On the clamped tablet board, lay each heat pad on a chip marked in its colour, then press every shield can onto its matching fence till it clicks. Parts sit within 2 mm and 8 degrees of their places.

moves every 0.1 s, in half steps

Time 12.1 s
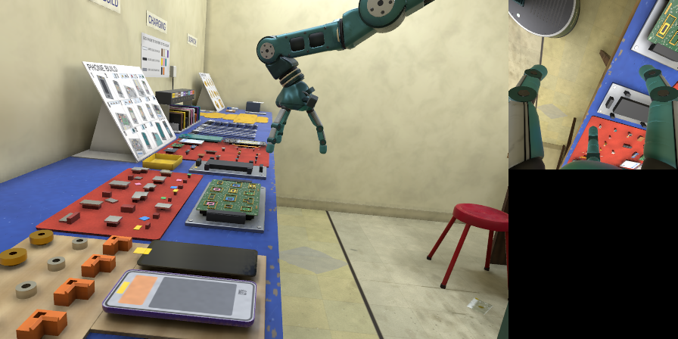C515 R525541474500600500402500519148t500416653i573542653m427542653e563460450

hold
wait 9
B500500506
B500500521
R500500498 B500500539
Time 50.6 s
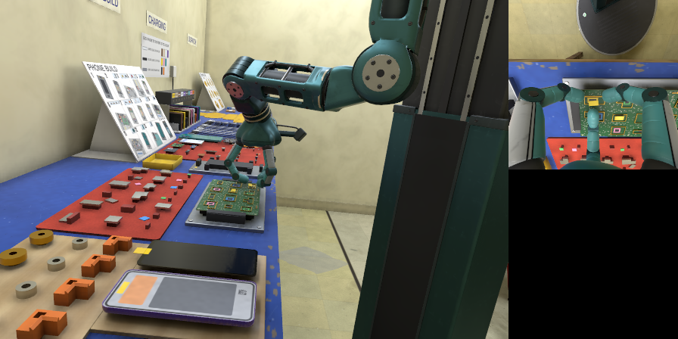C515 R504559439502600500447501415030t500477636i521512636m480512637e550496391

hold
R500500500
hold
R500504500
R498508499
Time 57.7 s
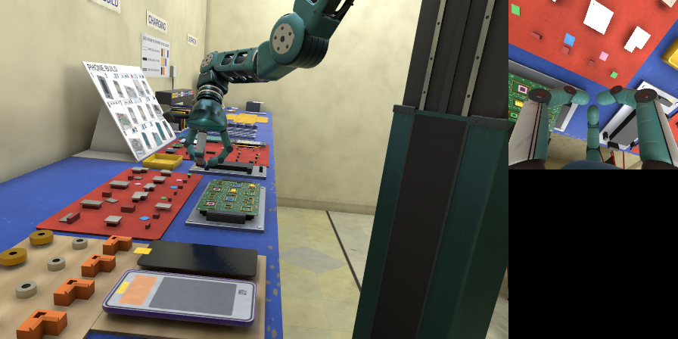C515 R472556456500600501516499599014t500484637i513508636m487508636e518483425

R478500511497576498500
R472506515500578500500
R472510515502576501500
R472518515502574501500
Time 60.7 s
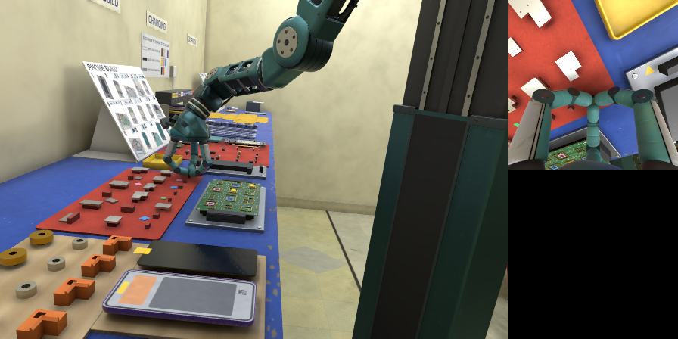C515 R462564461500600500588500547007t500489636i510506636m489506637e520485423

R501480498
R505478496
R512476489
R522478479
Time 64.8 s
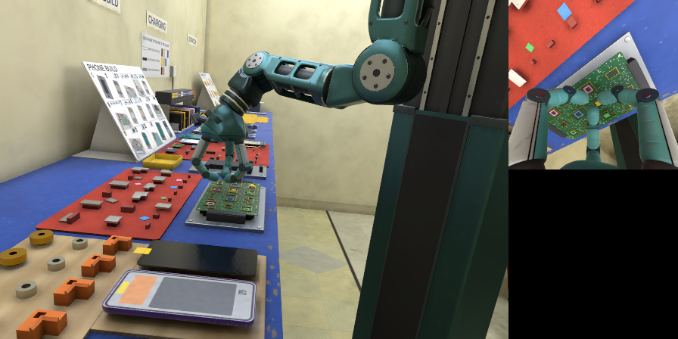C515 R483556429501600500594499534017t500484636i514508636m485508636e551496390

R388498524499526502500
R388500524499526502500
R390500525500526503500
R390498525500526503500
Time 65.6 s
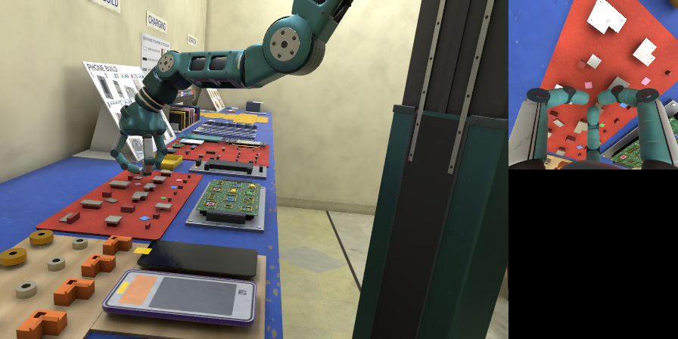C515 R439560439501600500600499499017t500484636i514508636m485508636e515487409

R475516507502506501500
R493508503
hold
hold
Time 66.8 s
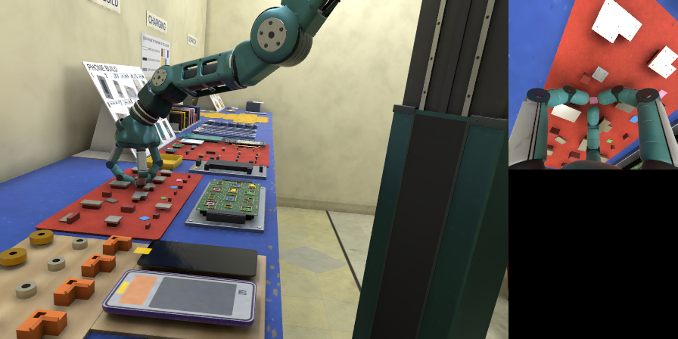C515 R437566440500600500600500497017t500484636i514508636m485508636e509484412

Rt500503500i498499500m502499500
Rt500505500i496498500m504498500
hold
Rt500504500i496498500m504498500
Rt500502500i498499500m502499500
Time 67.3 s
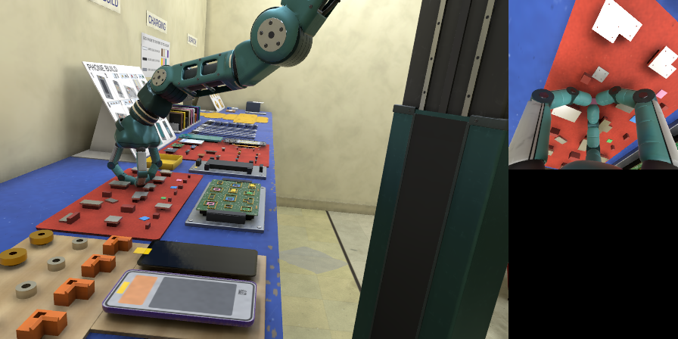C515 R437566440500600500600500497010t500488636i512507636m488507636e509484412

Rt500500499i498499499m502499499
hold
hold
hold
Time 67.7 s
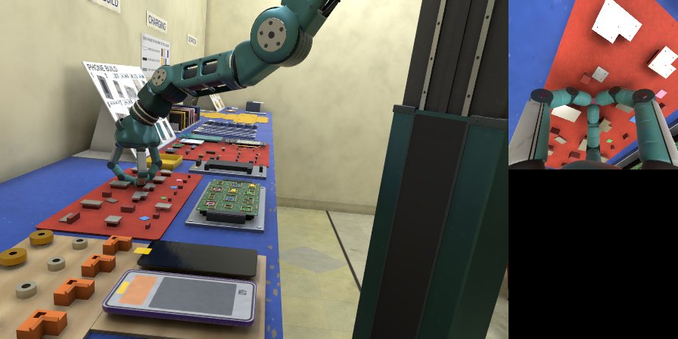C515 R437566440500600500600500497009t500487636i511507637m488507636e509484412

R500496500m501499499
R500488500
R501480498i499499499
R504476498
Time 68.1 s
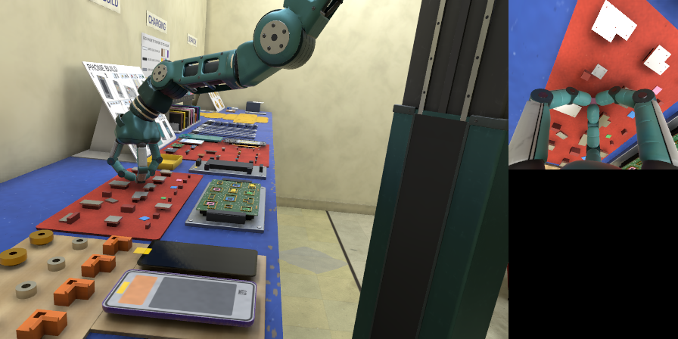C515 R437563439500600500600500497009t500487636i511507637m488507636e511485411

R510474492500494500500
R519474487500488500500
R537472472500476500500
R556472459500464500500
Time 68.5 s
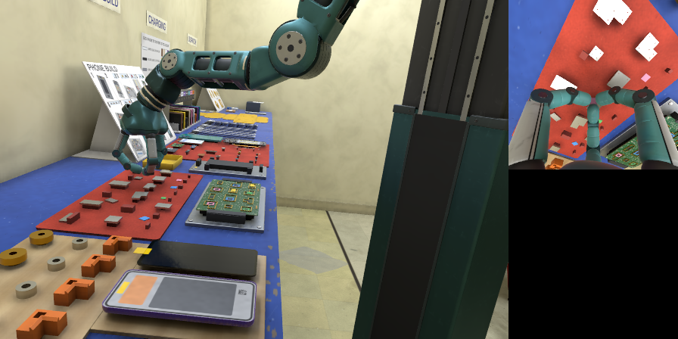C515 R444557435500600501599500510009t500487636i511507637m488507636e518488408

R571482447498454499500
R580494441498448499500
R583500441498446499500
R583502441498446499500
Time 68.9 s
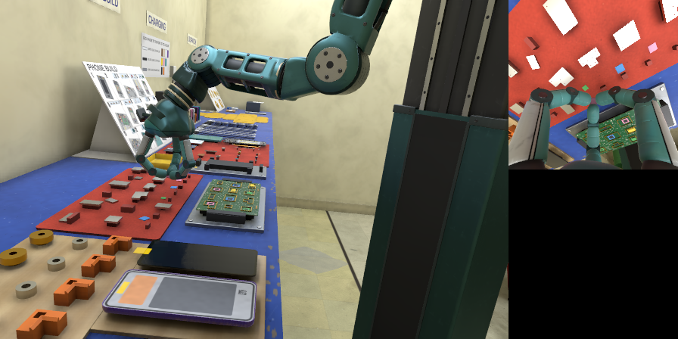C515 R461555422500600500588500547009t500487636i511507637m488507636e533494400

R580502441498446499500
R580502441498448499500
R579506443498450499500
R571510447500452497500
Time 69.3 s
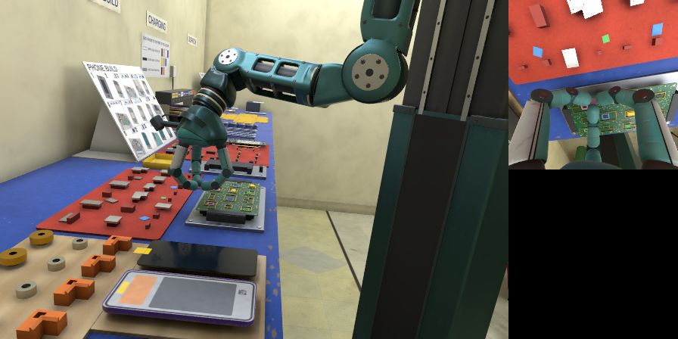C515 R478556410499600500564500577009t500487636i511507637m488507636e547496393

R551510462500466497500
R530506477498480499500
R514504490
R504502498498498499500
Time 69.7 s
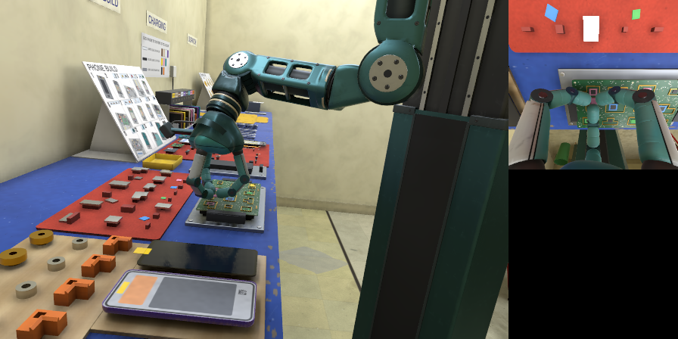C515 R484557406500600500553500585009t500487636i511507637m488507636e552496390

hold
hold
R494510501
R490520500
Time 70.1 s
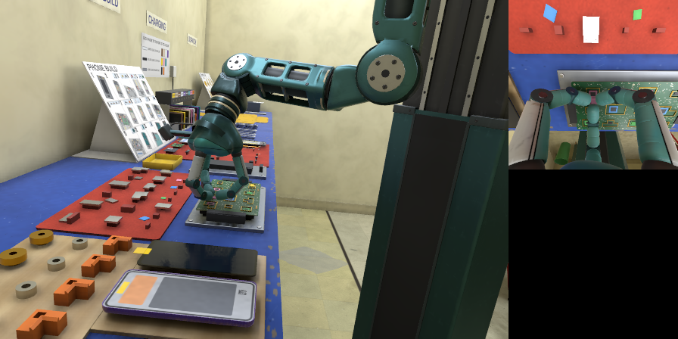C515 R483559406500600500553500585009t500487636i511507637m488507636e551496391

R493518500
R497510500
R500504500
R501502498t500501500i499499499m500499499
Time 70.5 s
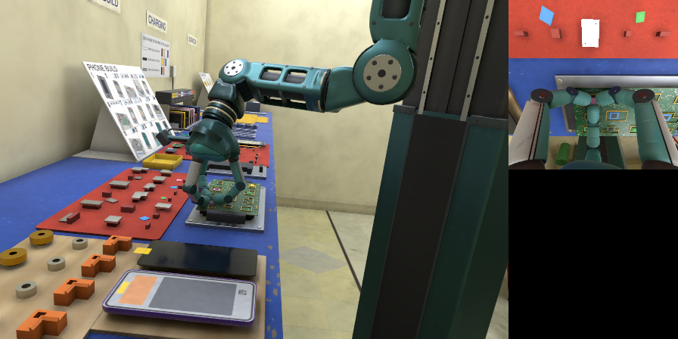C515 R483561406500600500553500585009t500487636i511507636m488507636e550496391

Rt500501500i500499500
Rt500499500i501500500m499500500
Rt500498500i501501500m499501500
Rt500497500i502501500m498501500
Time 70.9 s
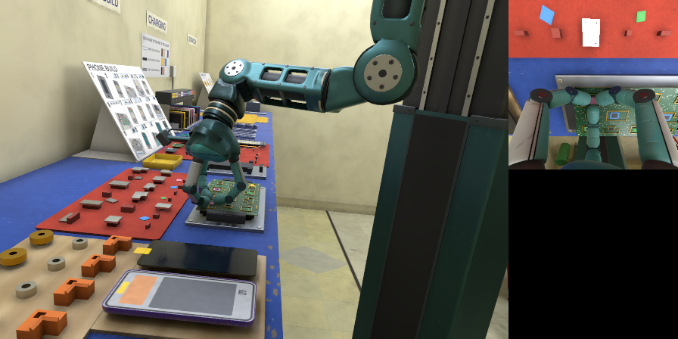C515 R483561406500600500553500585011t500486636i512507636m488507636e550496391

Ri503501500m498501500
Rt500498500
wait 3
R500494500
R496486502
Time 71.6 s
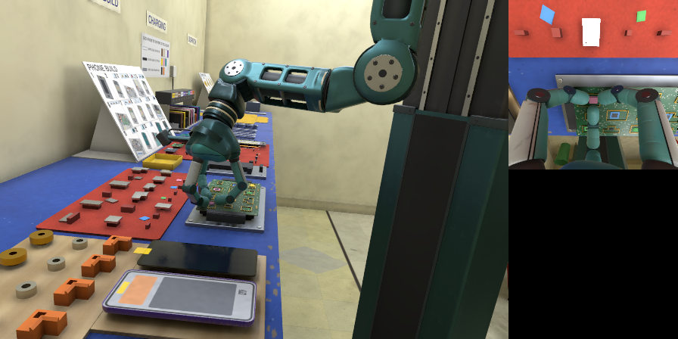C515 R483561406500600500553500585016t500484636i514508636m486508636e550496391

R483480510t500501499i498499499m502499499
R462476522502500501500t500501500i499499500m501500500
R435482537i499499499m501499499
R414492550t500501500
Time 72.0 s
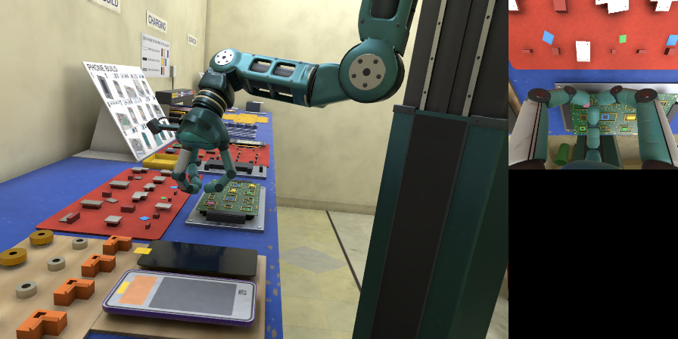C515 R475556410500600500553500585014t500485636i513508636m487508636e543496395

R410510552t500500501i500500501m500500501
R420524544500502500500
R447524531
R474516516
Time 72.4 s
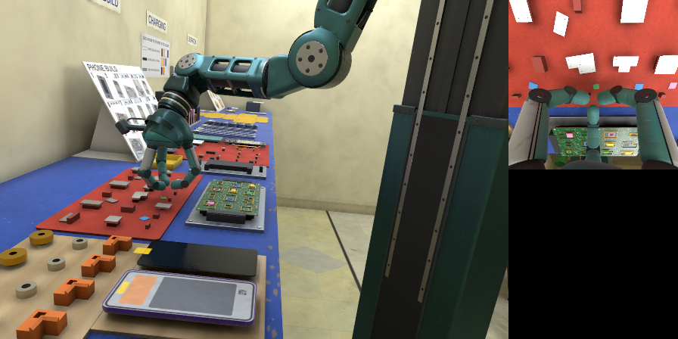C515 R458560420501600500554500584014t500485637i513508637m487508637e525492404

R492508504
hold
hold
hold
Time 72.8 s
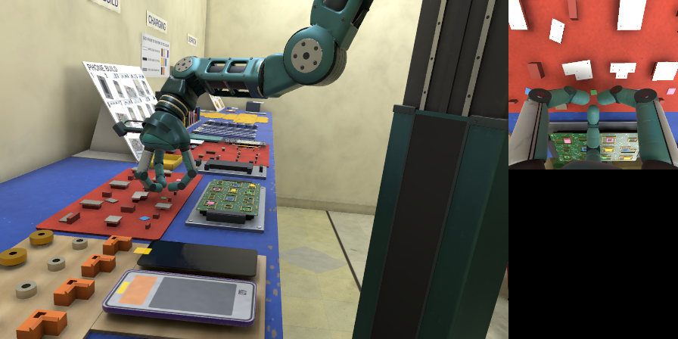C515 R457561420500600500554500584014t500485637i513508637m487508637e524491405

R498514503
R496526502
R497524500
R500514500
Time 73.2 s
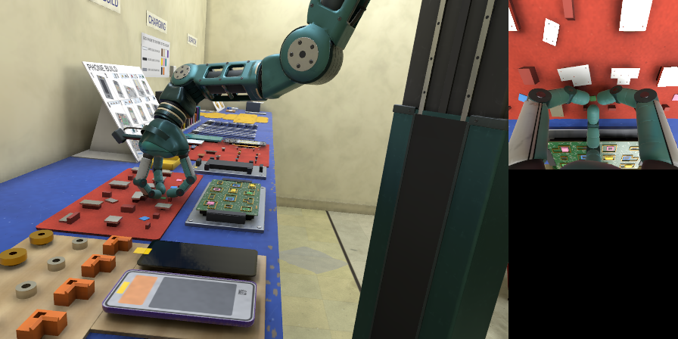C515 R457565421500600500554500584014t500485637i513508637m487508637e522491406

R500508500
R500504500
hold
Rt500503500i497498500m503498500
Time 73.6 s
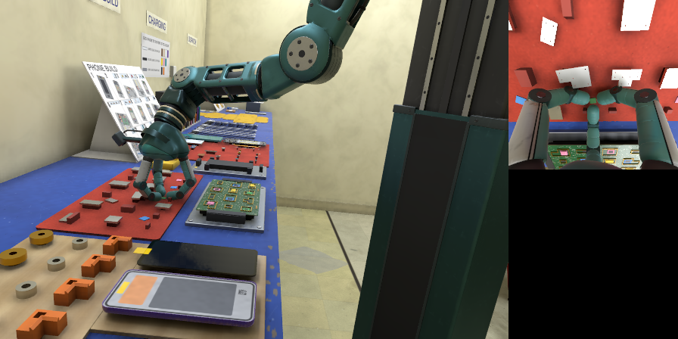C515 R457566421500600500554500584014t500485637i513508637m487508637e522490406

Rt500505500i495497500m505497500
Rt500505500
Rt500505500i495497500m505497500
Rt500501498i498499498m502499498
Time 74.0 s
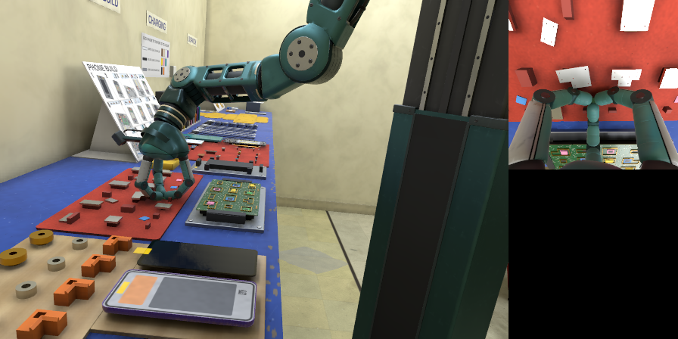C515 R456566421500600500554500584006t500489638i510506638m490506638e522490406

Rt500501498
Ri498499497m502499497
hold
hold
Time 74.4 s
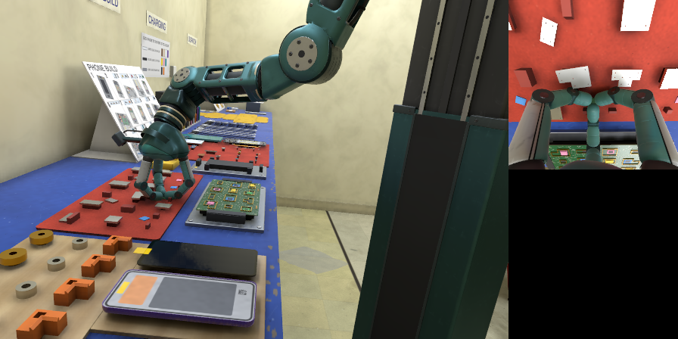C515 R457566421500600500554500584007t500488636i510506637m490506637e522490406

R500494500
R501488498
R503480500
R506476499
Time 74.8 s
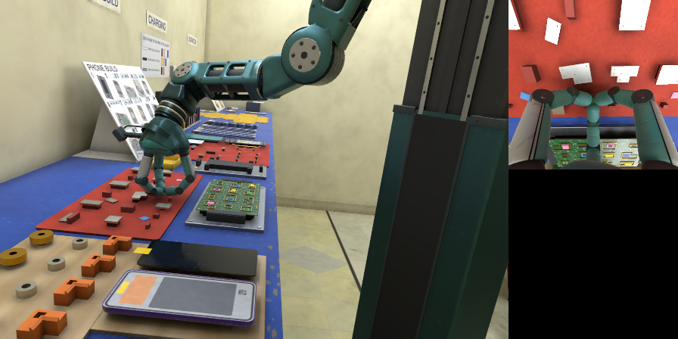C515 R457563420500600500554500584007t500488636i510506637m490506637e523491405

R512472496
R524472490
R549472478
R572474470
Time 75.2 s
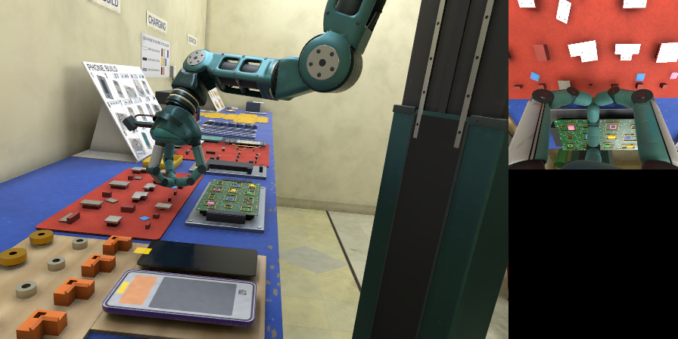C515 R465557417500600500554500584007t500488636i510506637m490506637e530493402

R586486465
R591496461
R594500461
R592502462
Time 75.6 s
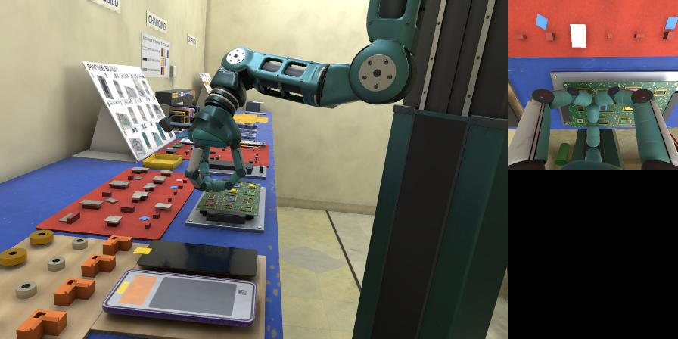C515 R485556409499600500554500584007t500488636i510506637m490506637e549496392

R588506464498498499500
R579510467
R558510477
R535506485501500498500
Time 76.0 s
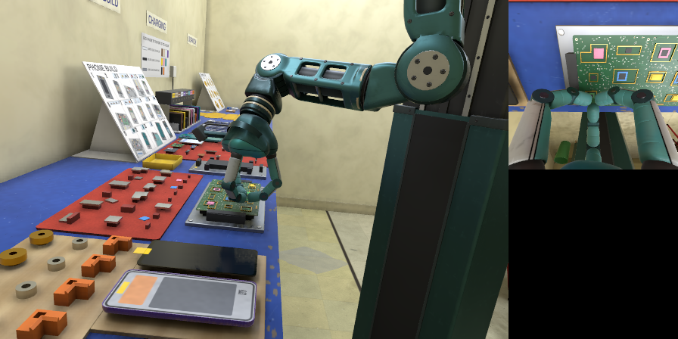C515 R500557403500600500553500585007t500488636i510506637m490506637e564494382

R515502493
hold
hold
R496512499
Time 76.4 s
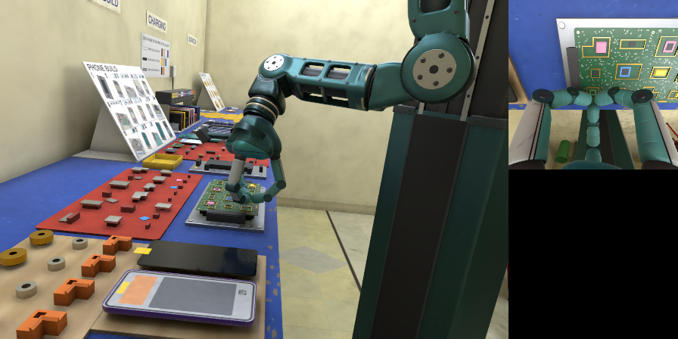C515 R501558402500600500553500585007t500488636i510506637m490506637e565493381

R494520498500498500500
R497518498
R498510499
R500504500
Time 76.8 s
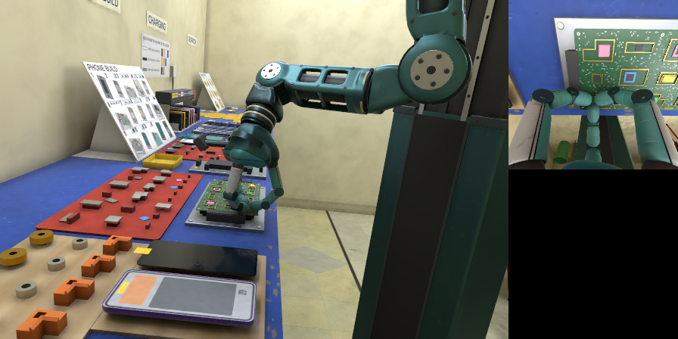C515 R500561402500600500552500585007t500488636i510506637m490506637e565494382

R499502502i498499499m502499499
Rt500501500i499500500m501500500
Rt500499500i501500500m499500500
Rt500498500i502501500m499501500
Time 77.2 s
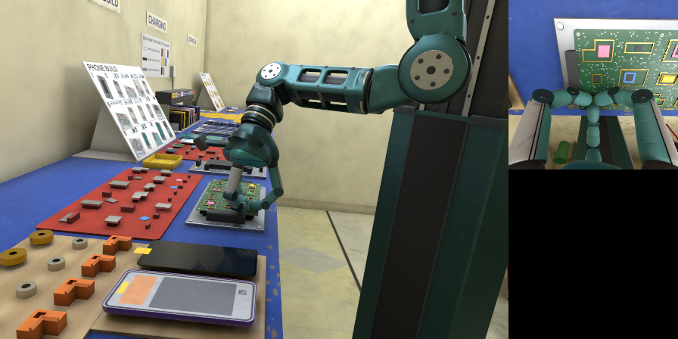C515 R500561402500600500552500585007t500488636i510506636m489506637e564494382

Rt500497500m498501500
Rt500497500i503502500m497502500
hold
hold
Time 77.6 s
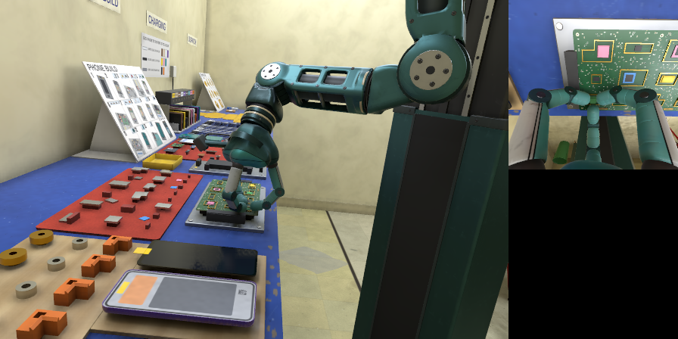C515 R500561402500600500552500585013t500485636i513508636m487508636e564494382

Rt500498501
Rm498501501
hold
Rm499500500
Rm501500500
R501500498
R501494498
R497488500500500503500
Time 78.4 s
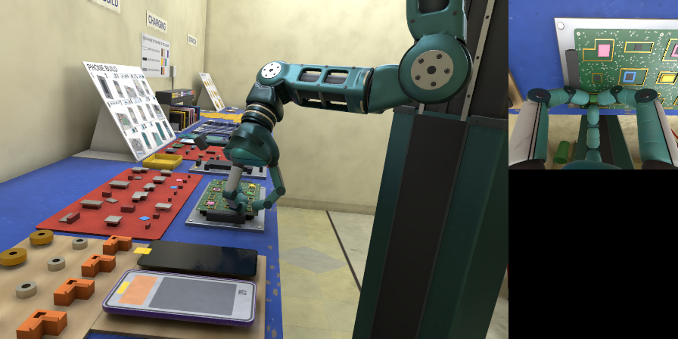C515 R500560402500600500552500585015t500484637i513508636m486508637e565494382

R484488501501500513500t500501500
R476496500501500520500
R483502500500500514500
R494506501
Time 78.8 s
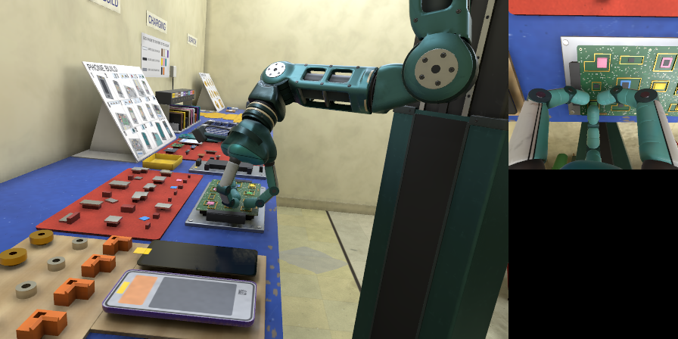C515 R497560402490599500552505585014t500485637i513508636m486508637e566493381

R500508500
R500506500
R500504500
R500504500
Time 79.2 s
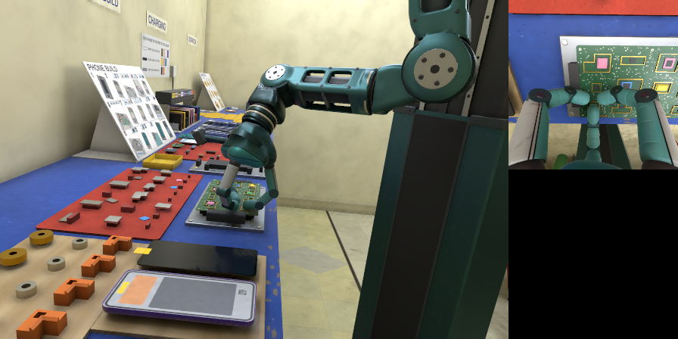C515 R497561402490599500552505585013t500485637i513508636m487507636e565493381

hold
R497502500
hold
hold
R500496500
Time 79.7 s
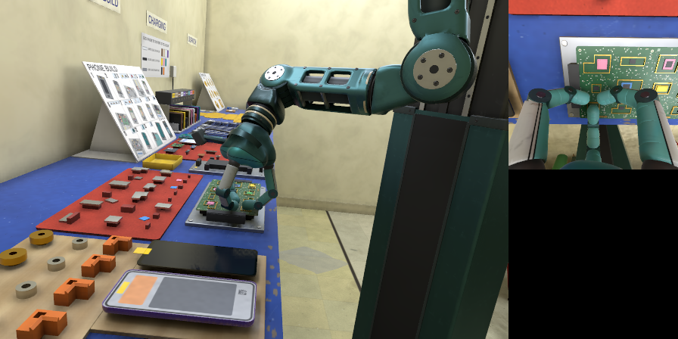C515 R496561402490599500552505585013t500485637i513508636m488507636e565493381

R502490501501500498500m498501502
R514490500501500488500
R526496498499500480500m499500500
R517500500499500484500
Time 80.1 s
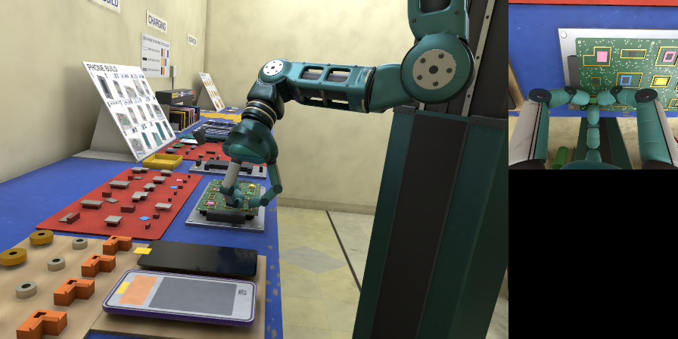C515 R499559402498600500552501585014t500485637i513508636m486508637e565494381

R506500502m501500499
hold
hold
R493484507500504500500t500497500i502501500m498501500
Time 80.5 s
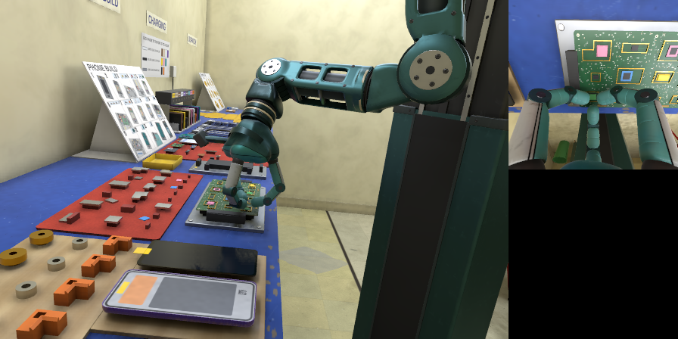C515 R500559402500600500552500585014t500485637i513508636m486508636e564494382

R479470519497508500500t500491500i507504500m493504500
R460466540493514500500t500486500i512507500m488507500
R444470559491520499500t500484503i515509504m485509504
R435482569490522498500t500486508i516509511m484509511
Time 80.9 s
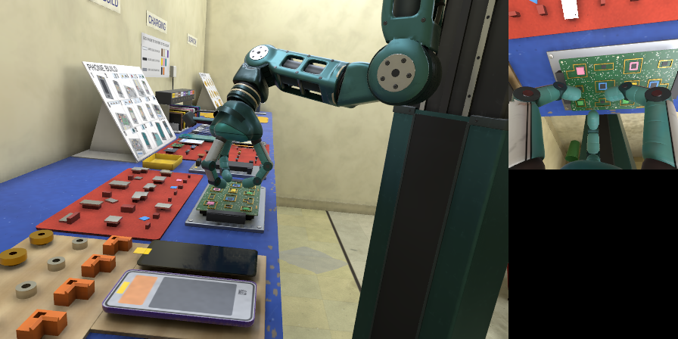C515 R491552412500600495562504578045t500469639i526515638m474515639e555495387

R431494574488524499500t500485515i514508515m486508515
R430500575488526499500
R433500575490524498500t500494507i504503506m496502506
R432498572490524498500
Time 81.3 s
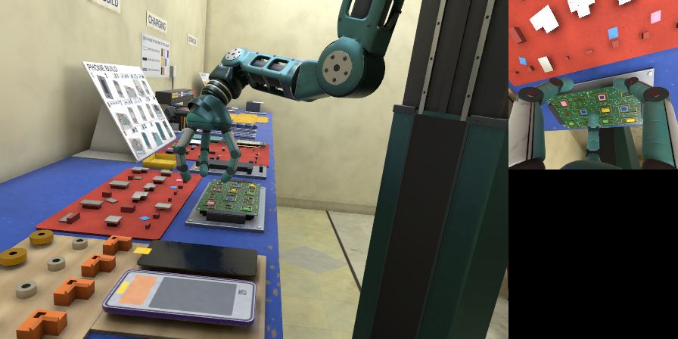C515 R475552428500599485576509565071t500456653i538522652m462522652e539495401

R433500571491524496500
R437508566491522496500
R447516558492520497500
R465514539496514499500
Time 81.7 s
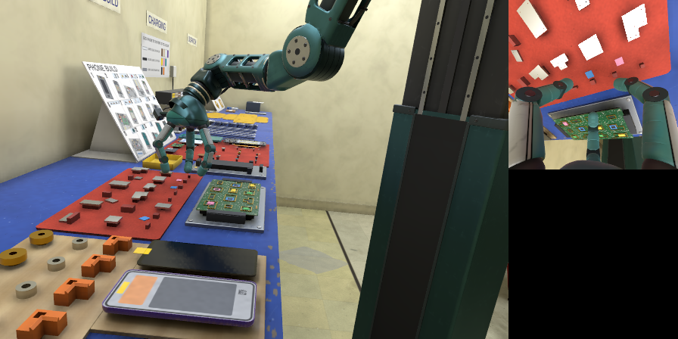C515 R463554442501598478585511551071t500456653i538522652m462522653e524489416

R481510521498508499500
hold
hold
hold
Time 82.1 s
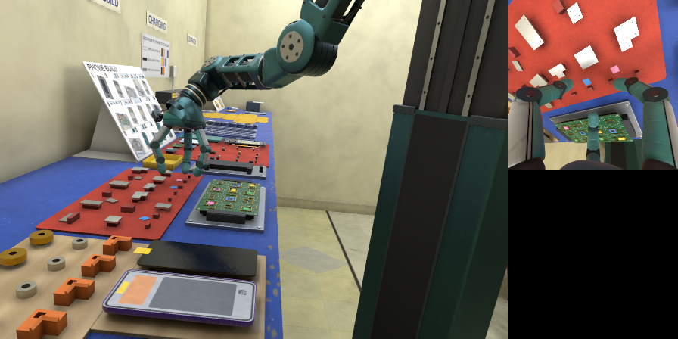C515 R461555443501597478587511549071t500456653i538522652m462522653e522487419

R500500500
R499502502
R499510502
R499520502
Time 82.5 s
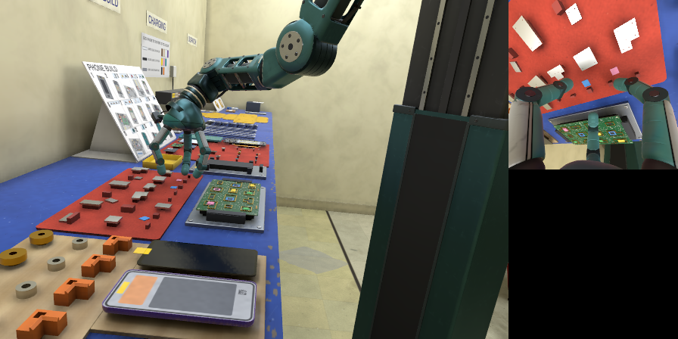C515 R461557443501597478586511549071t500456653i538522652m462522653e521487419

R500520500
R500516500
R500510500
R497504500
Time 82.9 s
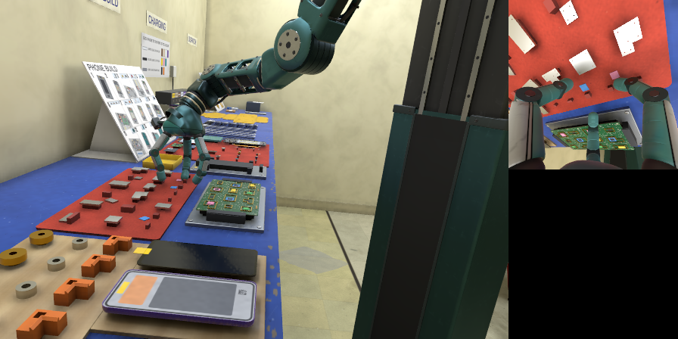C515 R461560443501597478587511549071t500456653i538522652m462522653e521486420

R493502500
R490502498
R487500498
R486500500
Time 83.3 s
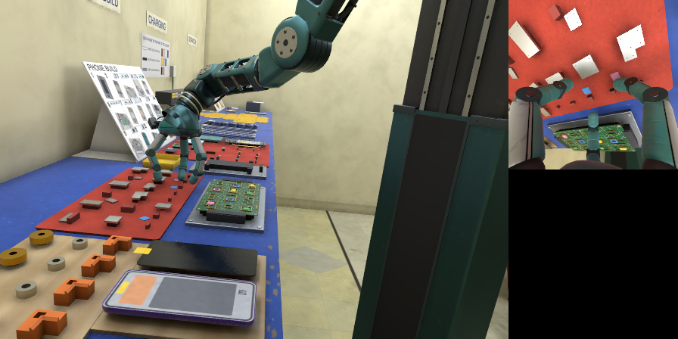C515 R459560443501598478587511549071t500456653i538522652m462522653e519485421

R484502501
R486500500
R491500499
R497498500i502501501
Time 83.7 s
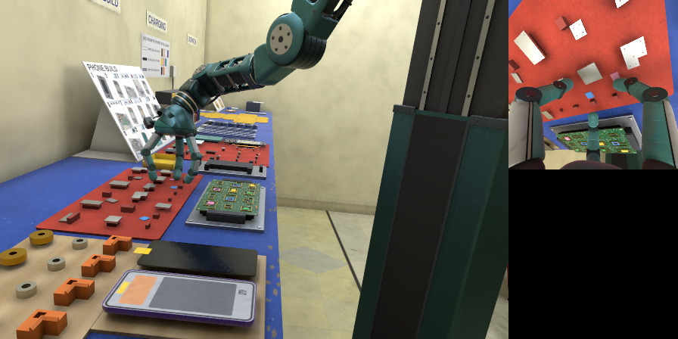C515 R456560443501598478587511549071t500456653i538522652m462522653e517484422

R502494501
R503488500i501500500
R506478499
R506474499
